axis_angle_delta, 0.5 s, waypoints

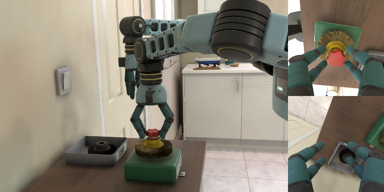R 503 -305 189, 0 0 -100, -15 99 0, 45, tips 19 -31 131, 19 30 131, -19 31 131, -19 -30 130. L 471 -73 124, 0 0 -100, 99 -17 0, 38, tips 19 27 131, 19 -27 131, -19 -27 131, -19 27 131. Base. Camera 546 754 394, -6 -98 -20, -100 7 -4

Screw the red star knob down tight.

right position: 0.0 0.0 0.0; thumb: 0.0 0.0 0.0; index: 0.0 0.0 0.0; middle: 0.0 0.1 0.0; ring: 0.0 0.0 0.0
left position: 0.0 0.0 0.0; rotation: -0.01 0.00 1.00 73.4; gripper: 3.8; thumb: 0.0 0.1 0.0; index: 0.0 0.0 0.0; middle: 0.0 0.0 0.0; ring: 0.0 0.0 0.0
base: 0.0 0.0 0.0
